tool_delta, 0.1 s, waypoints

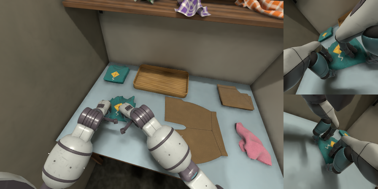R -93 699 383, -6 99 10, -54 -12 83, 33, tips 22 31 153, 30 84 155, 6 85 154. L -209 696 402, -4 99 11, 5 12 -99, 32, tips 21 -31 153, 30 -84 154, 6 -84 154. Base. Camera 1529, 0 78 63, 100 0 0

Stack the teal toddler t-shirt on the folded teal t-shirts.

R500499509500500500501t499500500m500498500 L501501510500500500501t500501501i500500500m500499500 B500500500
